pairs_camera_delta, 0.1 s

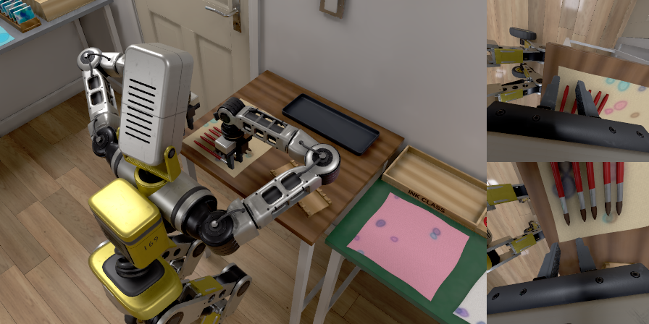R -25 -1 1271, 3 66 75, 68 -56 47, 28. L -193 -112 1377, 4 67 75, 68 -56 47, 28. Base. Camera 1004, -3 -66 -75

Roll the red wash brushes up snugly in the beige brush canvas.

R: position x=-2 y=+15 z=+19 rotation rx=-0.1 ry=+0.0 rz=+0.0 | L: position x=+1 y=+18 z=+17 rotation rx=-0.1 ry=+0.0 rz=+0.0 | base forward=+0 left=+0 turn_left=+0.0
